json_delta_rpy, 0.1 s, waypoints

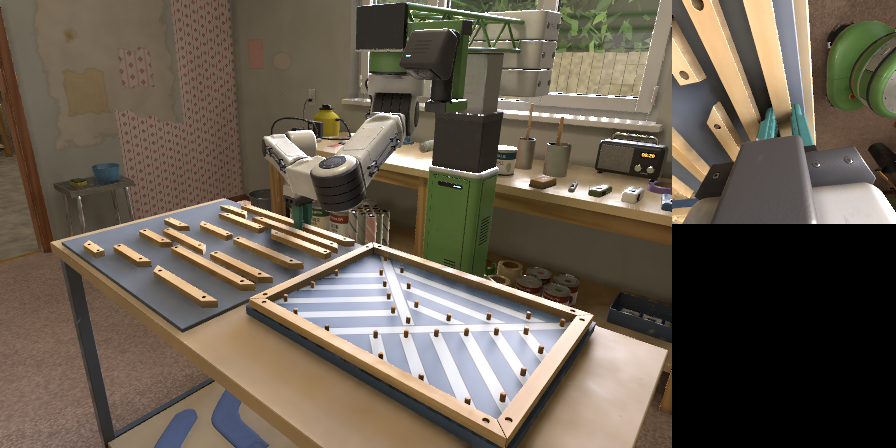R 504 -173 24, 0 0 -100, -100 0 0, 21. Base. Camera 1324 698 468, -69 -63 -35, -67 74 0

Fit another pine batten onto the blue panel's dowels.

{"arm": {"position": {"x": 1.5, "y": 1.8, "z": 20.7}, "rotation": {"roll": 0.3, "pitch": 0.0, "yaw": 0.7}, "grip": 0.00}, "base": {"forward": -0.4, "left": 0.6, "turn_left": 0.0}}
